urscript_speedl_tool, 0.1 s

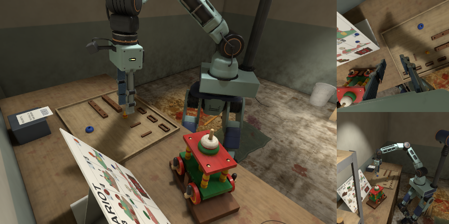R -119 313 501, -6 100 -4, -54 0 84, 50. Base. Camera 535, 3 56 83, 100 -4 0

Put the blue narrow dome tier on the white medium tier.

speedl(in_tool([0.102, 0.211, 0.060, 0.04, -0.05, -0.16]), a=5)
rq_move(163)
set_base([0.000, 0.000, 0.00])
